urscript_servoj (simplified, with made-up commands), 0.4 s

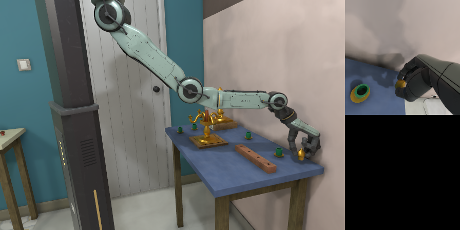R joints 42 39 48 -3 -50 5, 643 -493 60, 0 0 -100, 70 -72 0, 23, tips 19 31 149, 32 73 150, 8 74 150, -13 49 71. Torso joints 724. Base. Camera -294 -857 470, 58 78 -25, 80 -60 -5
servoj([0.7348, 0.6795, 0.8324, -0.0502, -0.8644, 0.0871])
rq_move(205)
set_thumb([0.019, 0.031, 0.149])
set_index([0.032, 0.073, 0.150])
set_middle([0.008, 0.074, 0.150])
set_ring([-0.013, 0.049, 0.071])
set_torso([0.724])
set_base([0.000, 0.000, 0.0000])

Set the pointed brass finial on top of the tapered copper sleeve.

servoj([0.6987, 0.5249, 1.2031, 0.0358, -1.0814, -0.0489])
rq_move(239)
set_thumb([0.022, 0.053, 0.143])
set_index([0.029, 0.061, 0.147])
set_middle([0.007, 0.065, 0.146])
set_ring([-0.013, 0.051, 0.068])
set_base([0.000, 0.000, 0.0001])
